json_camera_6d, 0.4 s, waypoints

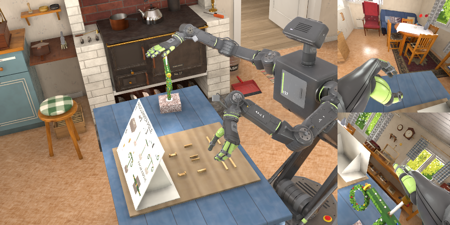R -27 -263 2032, -29 92 26, -73 -4 -68, 29, tips 56 104 75, 27 143 97, 4 153 102, -18 145 97, -40 122 85. L 175 152 1460, -57 79 24, -37 -50 79, 46, tips 15 -16 125, 24 -78 126, 6 -78 125, -10 -40 66, -21 -39 59. Base. Camera 1199, -9 -83 -55
{"right": {"position": [-0.027, -0.263, 2.032], "rotation": [0.619, 0.385, -0.684, -0.731, -0.036, -0.682], "gripper": 0.029, "thumb": [0.056, 0.104, 0.075], "index": [0.027, 0.143, 0.097], "middle": [0.004, 0.153, 0.102], "ring": [-0.018, 0.145, 0.097], "little": [-0.040, 0.122, 0.085]}, "left": {"position": [0.175, 0.152, 1.460], "rotation": [-0.738, -0.358, -0.572, -0.366, -0.500, 0.785], "gripper": 0.046, "thumb": [0.015, -0.016, 0.125], "index": [0.024, -0.078, 0.126], "middle": [0.006, -0.078, 0.125], "ring": [-0.010, -0.040, 0.066], "little": [-0.021, -0.039, 0.059]}, "base": [0.000, 0.000, 0.000]}

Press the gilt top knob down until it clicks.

{"right": {"position": [-0.026, -0.257, 2.036], "rotation": [0.619, 0.385, -0.685, -0.731, -0.037, -0.681], "gripper": 0.029, "thumb": [0.057, 0.104, 0.075], "index": [0.027, 0.143, 0.098], "middle": [0.004, 0.153, 0.102], "ring": [-0.018, 0.145, 0.097], "little": [-0.039, 0.122, 0.086]}, "left": {"position": [0.175, 0.152, 1.460], "rotation": [-0.738, -0.358, -0.572, -0.366, -0.499, 0.785], "gripper": 0.046, "thumb": [0.015, -0.016, 0.125], "index": [0.024, -0.078, 0.126], "middle": [0.006, -0.078, 0.125], "ring": [-0.010, -0.040, 0.066], "little": [-0.021, -0.040, 0.059]}, "base": [0.000, 0.000, 0.000]}
